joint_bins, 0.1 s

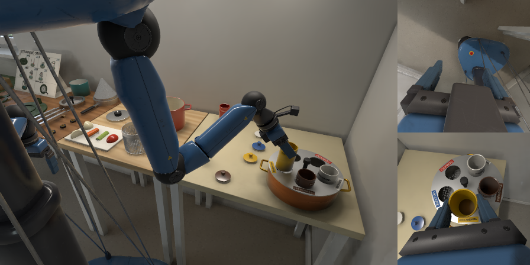R joints 58 3 119 -18 -86 -155, 271 -652 167, 3 -64 -77, -100 -4 0, 56. L joints 12 -32 138 0 -106 -12, 231 248 63, 0 0 -100, 0 -100 0, 94. Torso joints 677. Base. Camera -376 -369 627, 85 4 -53, 5 -100 1

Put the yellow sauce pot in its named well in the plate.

128 126 124 128 133 130 127 128 128 128 128 128 128 255 128 128 128 128
